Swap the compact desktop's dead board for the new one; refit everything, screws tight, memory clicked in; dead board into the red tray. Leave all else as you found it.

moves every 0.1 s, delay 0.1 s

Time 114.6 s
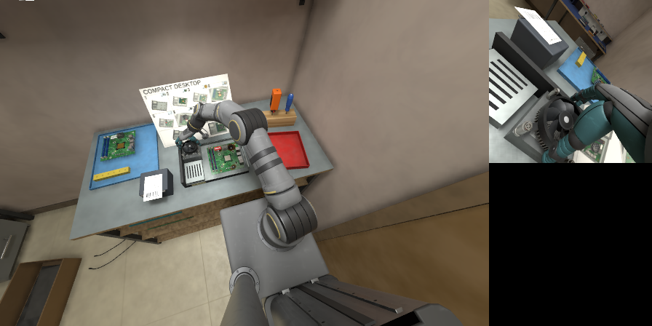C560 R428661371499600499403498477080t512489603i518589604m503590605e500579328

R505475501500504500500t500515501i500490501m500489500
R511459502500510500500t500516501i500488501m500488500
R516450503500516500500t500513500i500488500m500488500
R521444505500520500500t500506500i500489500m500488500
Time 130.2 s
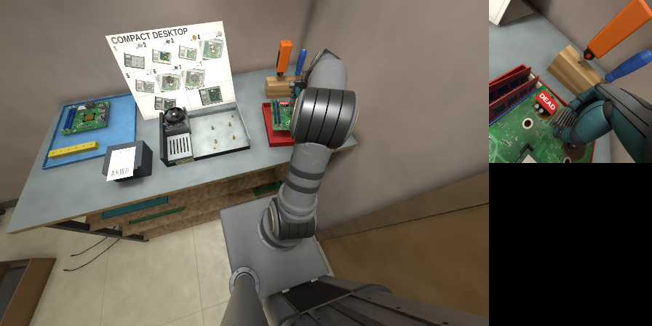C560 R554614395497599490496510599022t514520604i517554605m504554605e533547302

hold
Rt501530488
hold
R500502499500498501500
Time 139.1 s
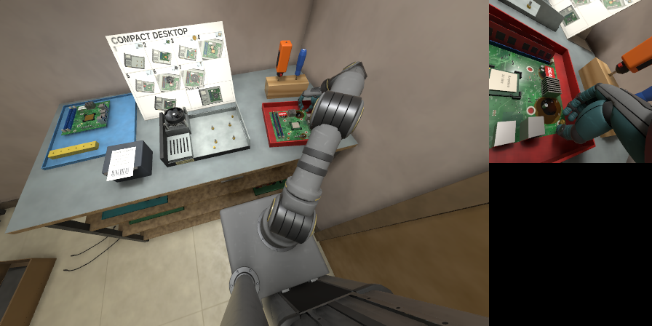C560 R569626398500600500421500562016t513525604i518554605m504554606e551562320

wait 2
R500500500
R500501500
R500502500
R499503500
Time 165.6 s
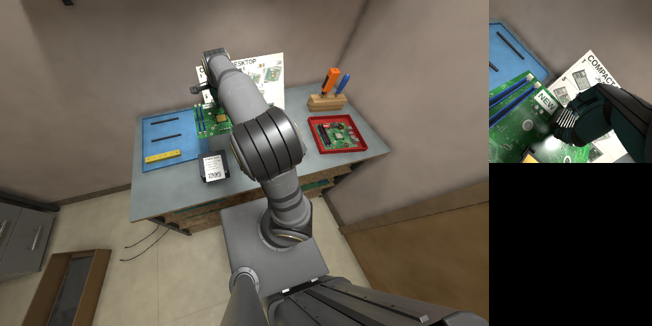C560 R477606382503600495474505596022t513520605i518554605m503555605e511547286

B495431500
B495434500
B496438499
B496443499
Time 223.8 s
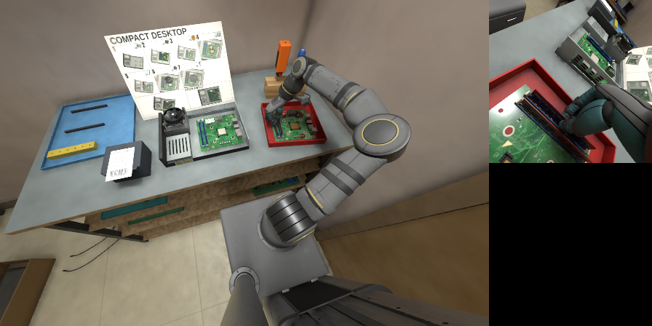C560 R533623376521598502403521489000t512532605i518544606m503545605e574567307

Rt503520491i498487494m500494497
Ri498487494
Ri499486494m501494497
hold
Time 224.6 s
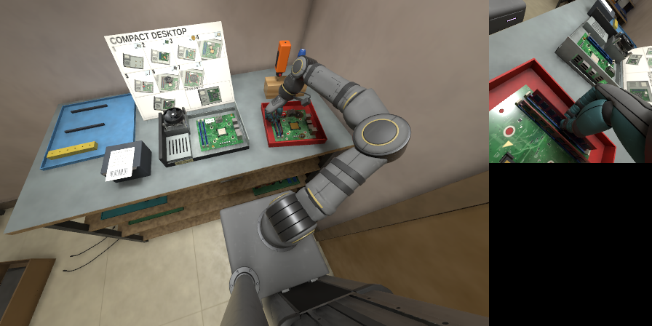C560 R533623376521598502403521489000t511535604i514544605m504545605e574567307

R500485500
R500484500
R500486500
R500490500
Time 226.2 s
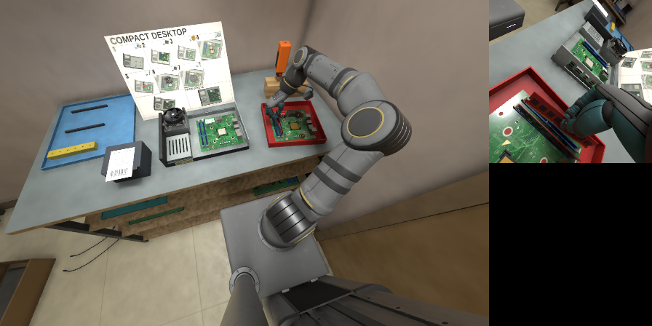C560 R533617376521598502403521489000t511535604i517543605m504545605e563557305

Ri499489496e469485499
Ri497492497e470488499
Rt503519491i496495497m500492496e472491500
Ri497492496
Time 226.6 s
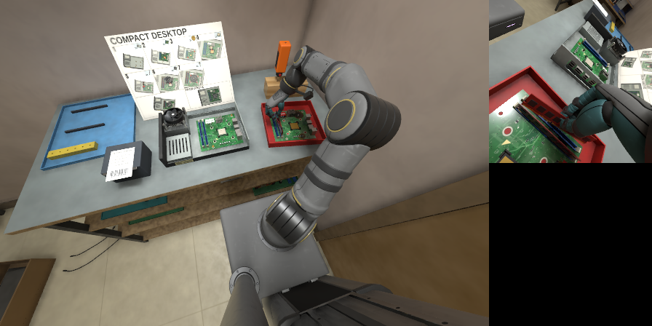C560 R533617376521598502403521489000t512535604i519543606m504546605e552551305

Rt503518492i498489495
hold
R500499500
hold
hold
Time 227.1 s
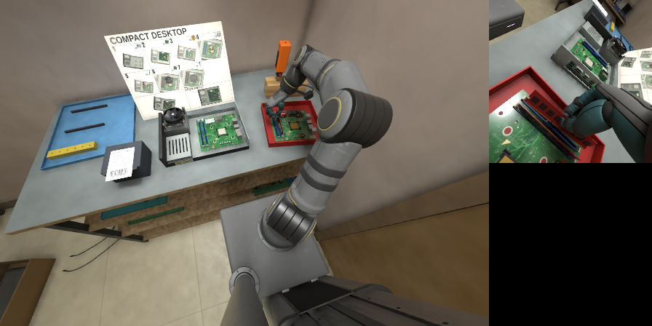C560 R533617376521598502403521489000t512536604i519544606m503546605e548550305

R499498500
R495490500500499500500
R488481498500499501500
R471476495499498503500e500497495
R455477492498497505500e504499496
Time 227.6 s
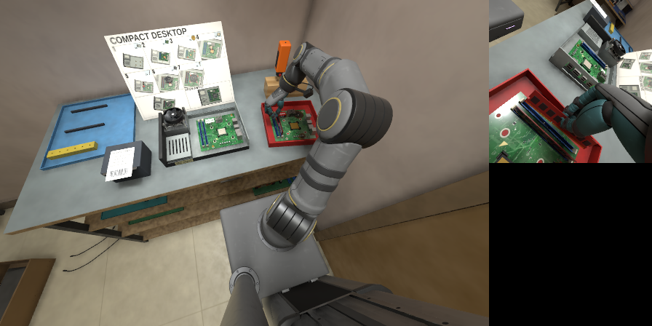C560 R531614376521598502403521488000t512536604i519544606m503546605e547550304

R444479490498496507500e506501499
R439481489498495508500
R438483489498495508500
R437485489497495508500
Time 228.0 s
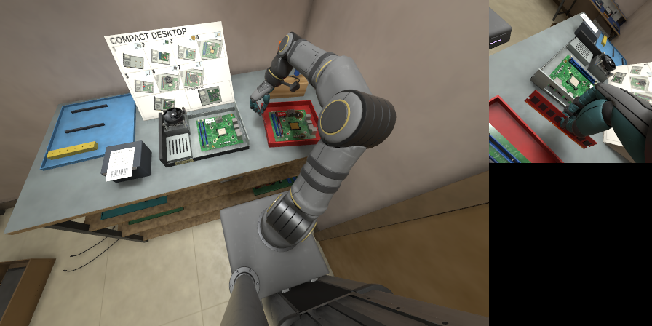C560 R515607373514599501402514484000t512535604i519544606m503546605e548549303

R436489489497496508500e489502510
R435494489497496508500e488503512
R435500489497496508500t504517493i498487495e488505515
R436505489497496507500e488508518
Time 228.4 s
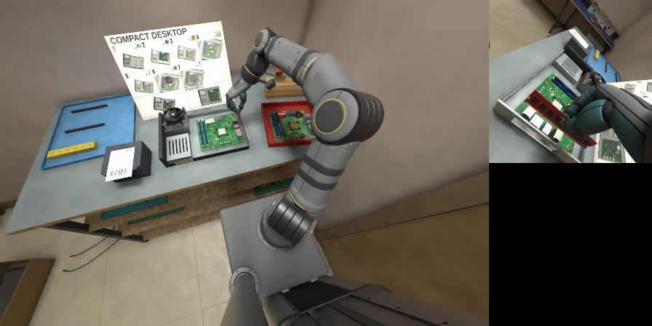C560 R493603369506600498402505479000t512535604i519544606m503546605e545550306

R436508489497495507500e487510520
R438512489497496507500e486512521
R449520491498497506500e490513521
R463527494499498505500e497516521
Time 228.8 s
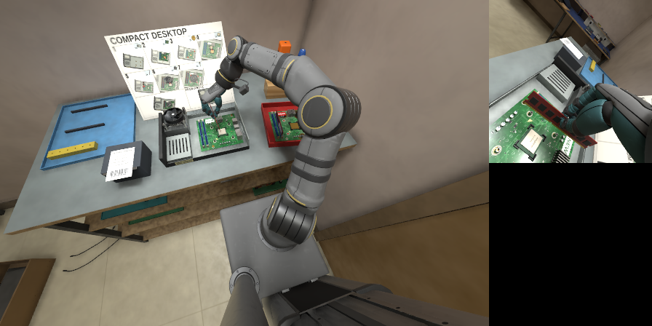C560 R471605365498600494404497474000t512535604i519543606m504545605e540553313

R480528497
R492524499
R498515500
hold
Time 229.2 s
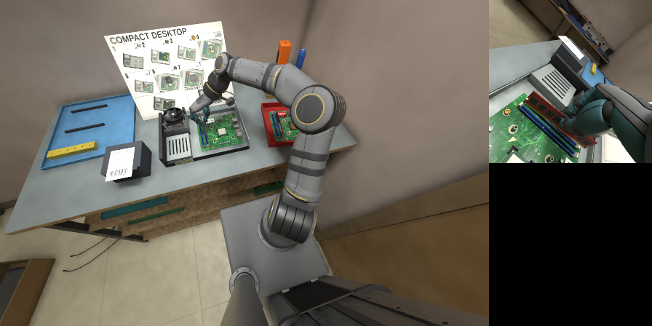C560 R461614363494600493404493472000t512535604i519543606m504545605e540558319

hold
hold
hold
R501500500500503503500
R502501501500506506500
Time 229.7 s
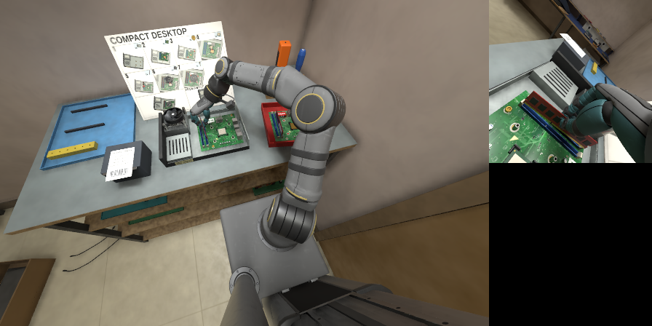C560 R461616363494600493404493472000t512535604i519543606m504545605e540558319

R502502501500509508500
R502502501500509508500t505518492
R501501501500507506500
hold
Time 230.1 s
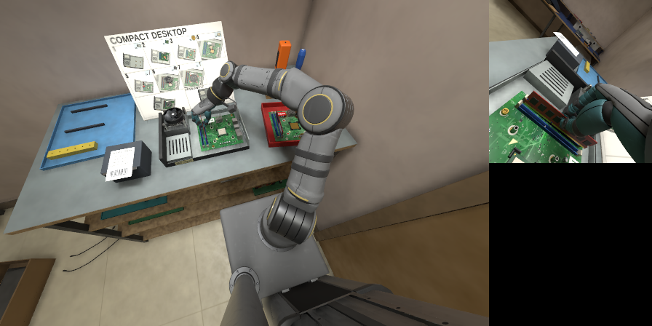C560 R461617363486599494403485480000t512535604i519543606m504545605e544557317

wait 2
R501500500
hold
R501501500499499501500
R501503501498499503500
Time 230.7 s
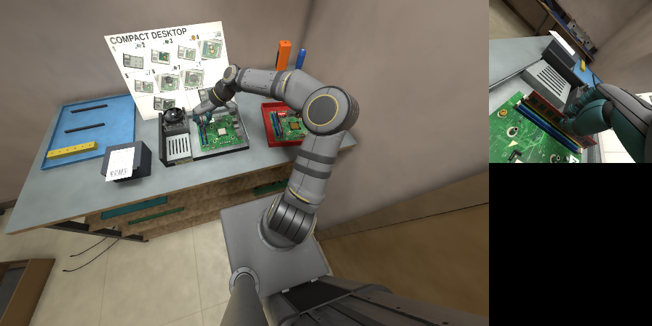C560 R462617363483598495403483483000t513535604i519543606m504545605e545557317

R501504501498498504500
hold
hold
hold
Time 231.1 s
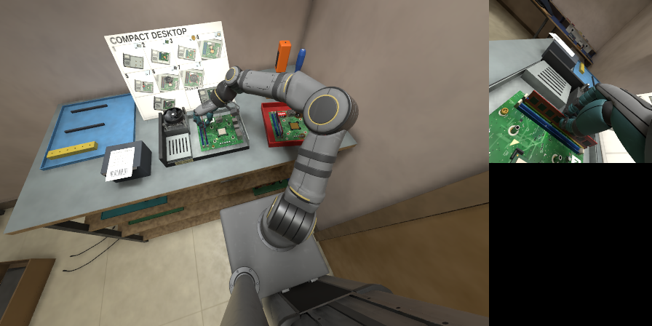C560 R462618363480598493404479482000t513535604i519543606m504545605e547559318

R500500500
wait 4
R501501501
R500502501
R500504501
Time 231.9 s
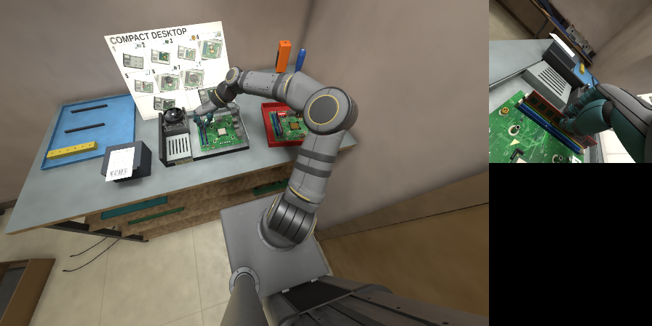C560 R462618363480598493404479482000t513535604i519543606m504545605e547559318

R500506500
R501507500
R501507500
R501507500
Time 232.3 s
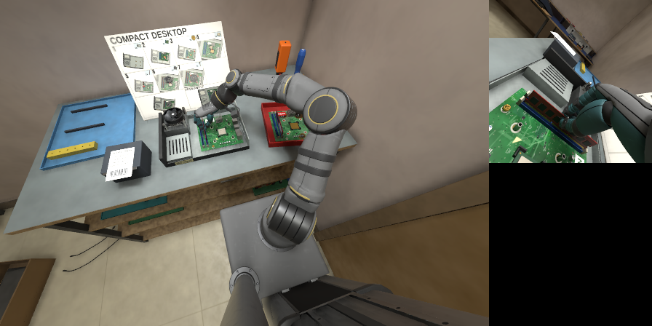C560 R462620363480598493404479482000t513535604i519543606m504545605e547560319

R500505500
R500503500
hold
hold
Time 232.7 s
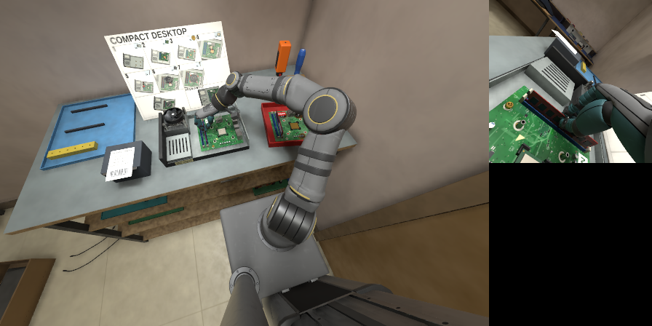C560 R462622363480598493404479482000t513535604i519543606m504545605e547560320

Rt502509496i498493497m500496498
Rt500499500i500499500m500499500
Ri500501500m500501500
Rt500499500i501502500m500502500
Rt501499500i500503500m500503500
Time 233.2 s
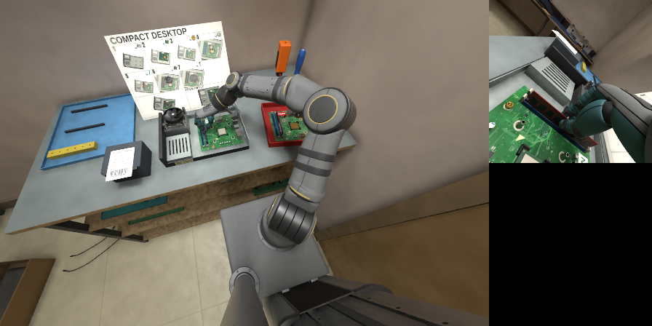C560 R462622363480598493404479482000t512533604i519544606m503545605e547560320

Rt501498500i500505500m500503500
Ri501506500m500501500
Ri501506500
Ri501505500
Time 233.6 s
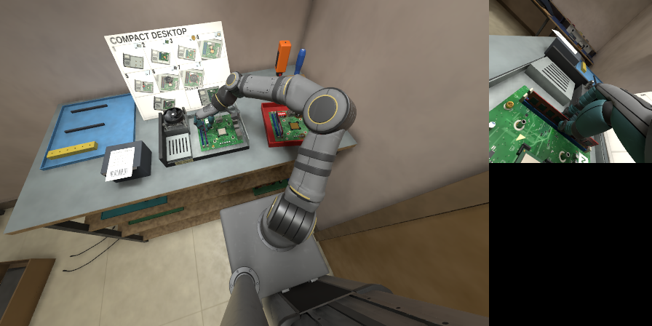C560 R462622363480598493404479482003t513531604i519544606m503548605e547560320

Ri500507500
hold
Ri499504499m500501500
Ri499500499
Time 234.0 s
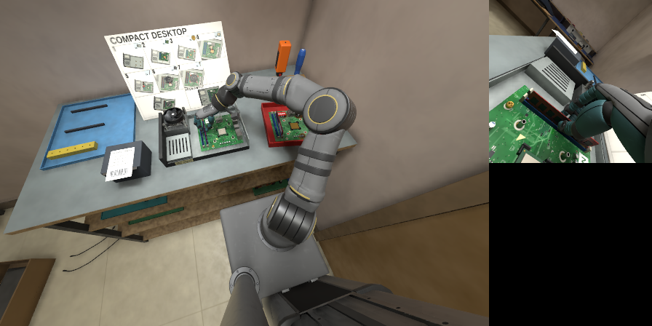C560 R462622363480598493404479482005t513530604i519549607m503548605e547560320

Ri499498499
hold
hold
R500487500
R503474501t500499500
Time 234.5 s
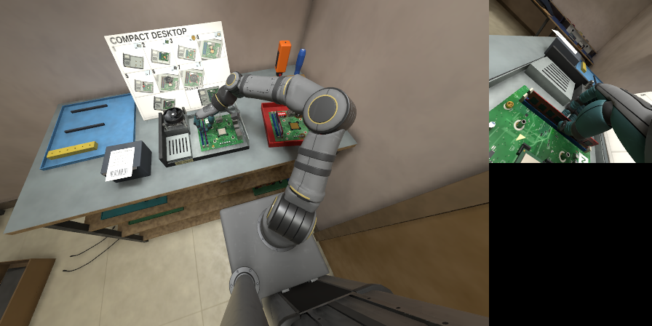C560 R462622363480598493404479482006t513531604i518549605m503549605e547560320

R515464503500501500500e502486484
R530463505e507485480
R546470508500501500500
R557479509500501500500
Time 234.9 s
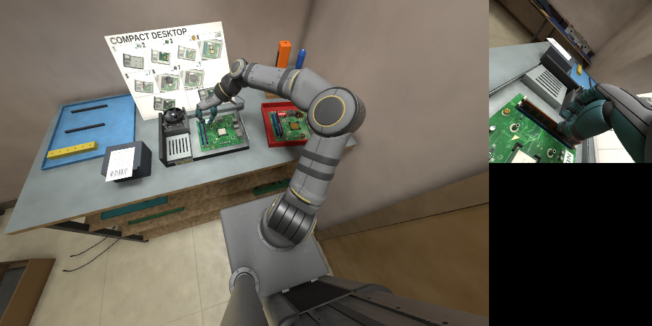C560 R467611365480598493404479482006t513530604i518549605m503549605e548557316

R564487510500502500500
R566491510e521498482
R567495511501502500500e520500485
R567499511e519502488
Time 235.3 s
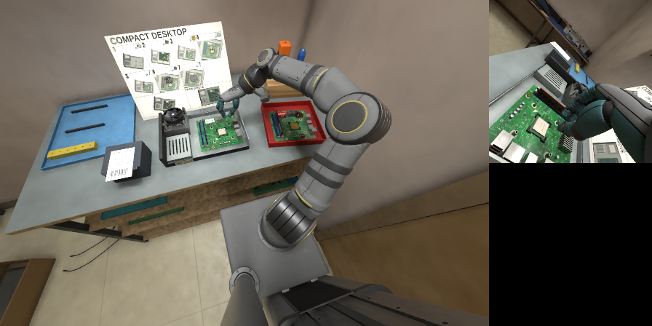C560 R488606368479598494404479484007t513530604i518549605m503549605e555555309

R567504511501502499500
R567508511
R566511511500502499500
R566513511500502500500e520514500
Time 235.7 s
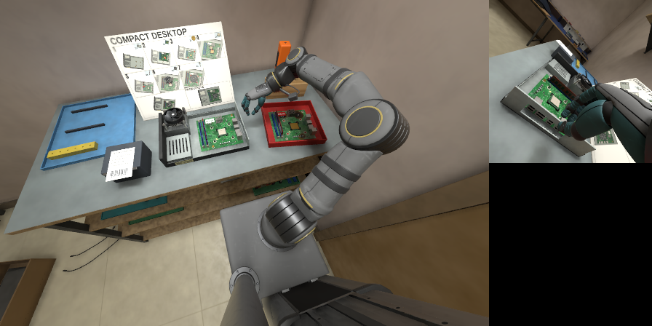C560 R512613365479598496403479487007t513530604i518549605m503549605e563562298

R565515510500502500500e519515502
R563515510e517516503
R554513509501501499500
R542510507
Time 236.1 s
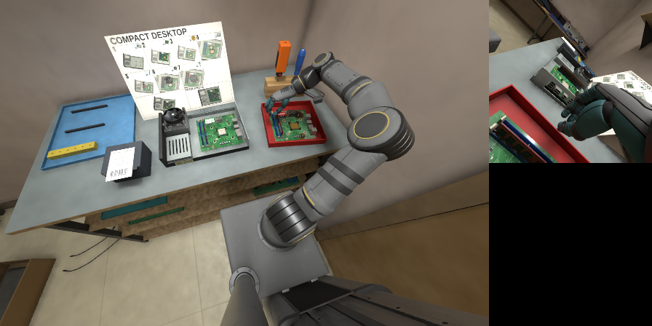C560 R532612376479598497403479488007t513530604i518549605m503549605e569561306

R525506504500501499500
R512503502
hold
R501500500500500500500
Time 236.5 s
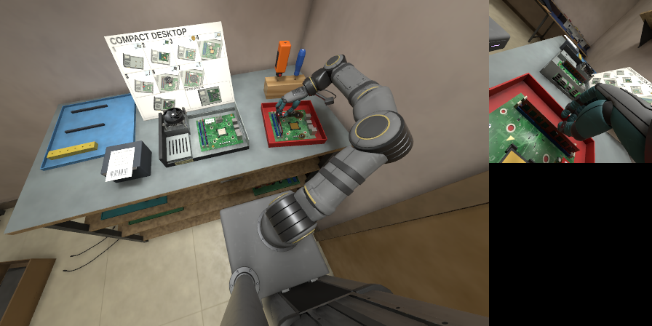C560 R540614377480598497403479489007t513530604i518549605m503549605e572565307

hold
hold
R497503501501500496500
R495506501501500491500
R492510501502500485500
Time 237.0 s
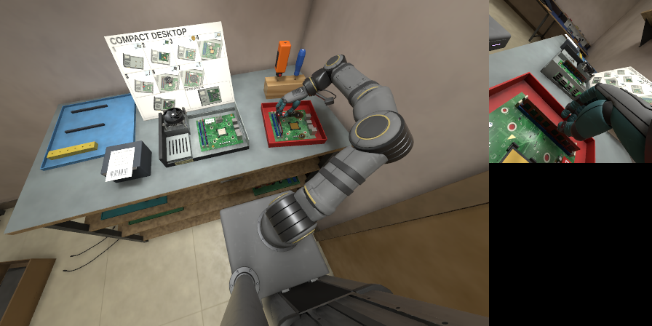C560 R540615377482598498402481489007t513530604i518549605m503549605e572565307

R491513500502501482500
R492516500502501486500
R495517500501500492500
R499515501
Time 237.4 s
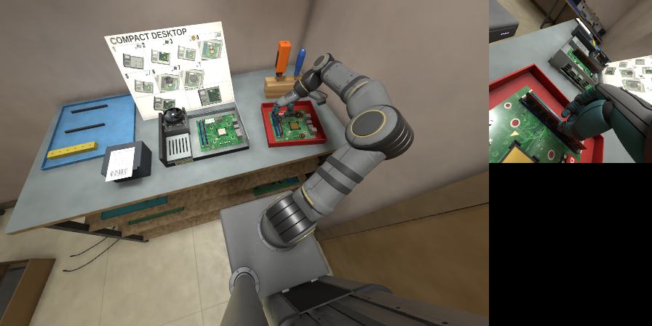C560 R538619377499600500401499489007t513530604i518549605m503549605e567561306

R500512500
hold
R500503500
hold
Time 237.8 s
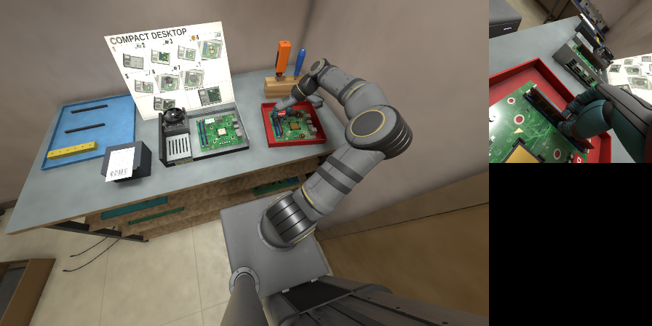C560 R538623377500600500401500489007t513530604i518549605m503549605e568561307

hold
Rt500502500i500497500m500498500
Rt500504500i500495500m500495500
Rt500504500i500495500
Rt500504500i500495500m500495500
